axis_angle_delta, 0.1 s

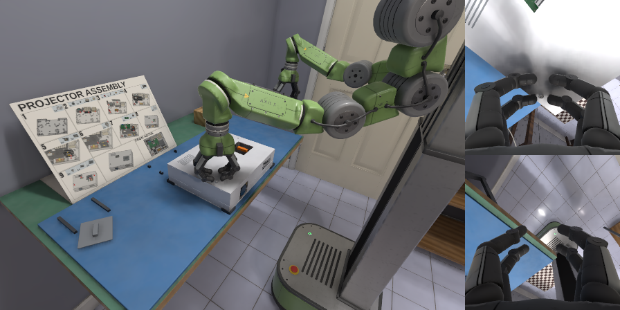R 470 -257 129, -1 0 -100, -70 -72 0, 47, tips 18 -32 147, 18 32 147, -18 31 146, -18 -32 147. L 404 422 85, -1 0 -100, -71 -71 0, 16, tips 18 16 131, 18 -16 130, -18 -16 131, -18 16 131. Base. Camera 94 865 506, 43 -73 -53, -84 -54 6

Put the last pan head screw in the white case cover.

right position: 0.0 0.0 0.0; gripper: 4.8; thumb: 0.0 0.0 0.0; middle: 0.0 0.0 0.0; ring: 0.0 0.0 0.0
left position: 0.0 0.0 0.2; gripper: 1.6; thumb: 0.0 -0.1 0.0; index: 0.0 0.1 0.0; middle: 0.0 0.0 0.0; ring: 0.0 0.0 0.0
base: 0.0 0.0 0.0
